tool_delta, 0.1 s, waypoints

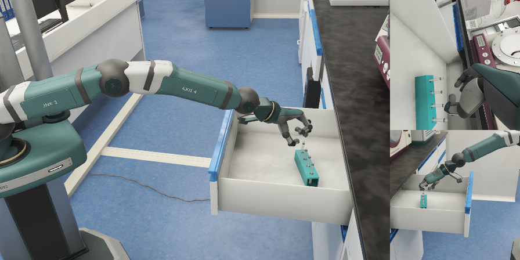R 292 637 907, 47 82 -32, 77 -21 60, 12, tips 18 28 106, 18 66 108, 7 43 74. Camera 749, -3 54 84, 100 5 0

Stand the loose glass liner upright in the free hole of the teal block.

R485489503503515521502t500500500i499500499m500500500
